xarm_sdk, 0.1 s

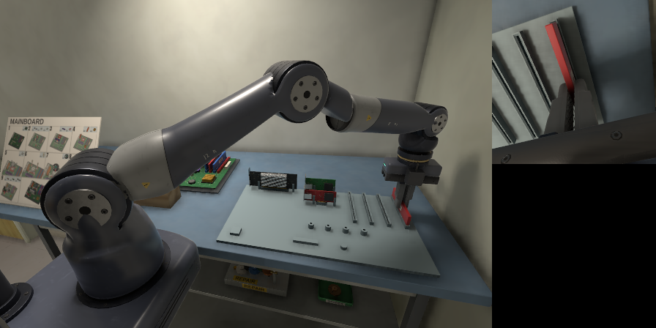R 423 -563 40, 0 1 -100, -1 -100 -1, 5. Base. Camera -183 -334 424, 86 28 -42, 27 -96 -7
arm.set_servo_cartesian([422.7, -562.9, 40.3, -179.6, -0.1, -0.4])
arm.set_gripper_position(41)
base.move(0.0, 0.0, 0.0)

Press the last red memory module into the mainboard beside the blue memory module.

arm.set_servo_cartesian([423.3, -563.8, 44.3, -179.7, -0.2, -0.4])
arm.set_gripper_position(3)
base.move(0.0, 0.1, 0.0)
